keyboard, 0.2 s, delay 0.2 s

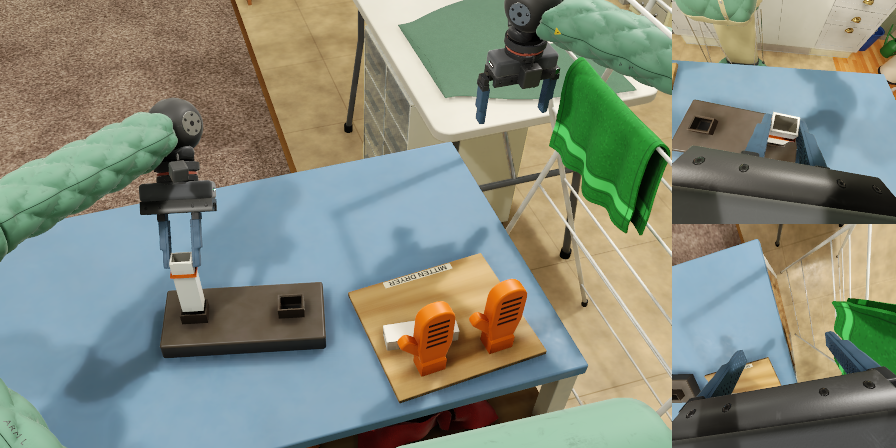R 301 790 1041, 0 100 0, 97 0 25, 110. L -257 837 734, 4 70 -71, -100 1 -5, 33. Camera 1010, -1 72 69, 100 2 0

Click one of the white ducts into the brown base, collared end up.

L> f5 x12
